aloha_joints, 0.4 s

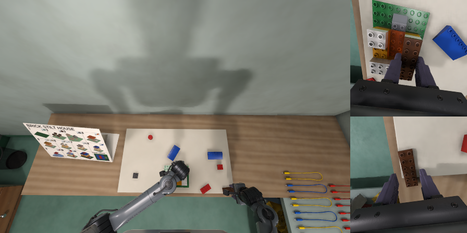R joints -46 2 20 109 -34 -61 101, 113 -340 855, 0 0 -100, 100 9 0, 46. L joints -6 8 -57 95 13 -85 -47, 224 -22 891, 0 0 -100, 100 -2 0, 31. Torso joints 658. Base. Head 0 68. Camera 217 0 1766, 37 0 -93, 0 -100 0
[-0.113, 0.140, -0.997, 1.663, 0.235, -1.481, -0.817, 0.33, -0.795, 0.028, 0.354, 1.899, -0.587, -1.069, 1.771, 0.48, 0.658, 0.000, 0.000, 0.000, -0.001, 1.187]

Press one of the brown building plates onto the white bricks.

[-0.113, 0.144, -1.000, 1.663, 0.236, -1.475, -0.812, 0.00, -0.780, 0.050, 0.313, 1.845, -0.519, -1.039, 1.742, 0.48, 0.657, 0.000, 0.000, 0.000, 0.000, 1.187]
